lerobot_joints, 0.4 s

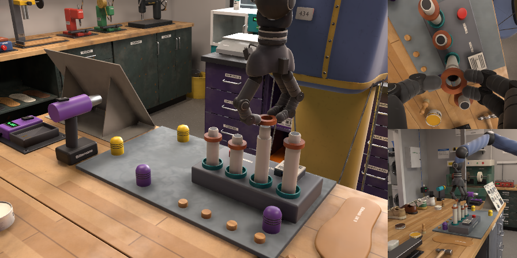R joints 116 8 -113 97 -67 23 24, 726 115 1105, -1 0 -100, -91 41 1, 34, tips 0 -29 158, 15 27 160, -15 28 160. Torso joints 756. Base. Camera 1459 472 1428, -73 -56 -39, -61 79 0
{"j1.pos": 116.1, "j2.pos": 7.6, "j3.pos": -113.2, "j4.pos": 97.5, "j5.pos": -67.3, "j6.pos": 23.4, "j7.pos": 23.6, "grip.pos": 22, "thumb_x.pos": 0.0, "thumb_y.pos": -29.0, "thumb_z.pos": 158.3, "index_x.pos": 15.2, "index_y.pos": 27.4, "index_z.pos": 159.9, "middle_x.pos": -15.2, "middle_y.pos": 27.9, "middle_z.pos": 159.7, "t1.pos": 756.2, "forward.pos": 0.0, "left.pos": 0.0, "turn_left.pos": 0.0}

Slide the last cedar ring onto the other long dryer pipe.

{"j1.pos": 115.1, "j2.pos": 7.3, "j3.pos": -113.6, "j4.pos": 97.6, "j5.pos": -67.1, "j6.pos": 22.0, "j7.pos": 24.4, "grip.pos": 13, "thumb_x.pos": 0.0, "thumb_y.pos": -10.4, "thumb_z.pos": 149.1, "index_x.pos": 15.2, "index_y.pos": 11.4, "index_z.pos": 152.8, "middle_x.pos": -15.2, "middle_y.pos": 12.5, "middle_z.pos": 153.4, "t1.pos": 756.2, "forward.pos": 0.0, "left.pos": 0.0, "turn_left.pos": 0.0}
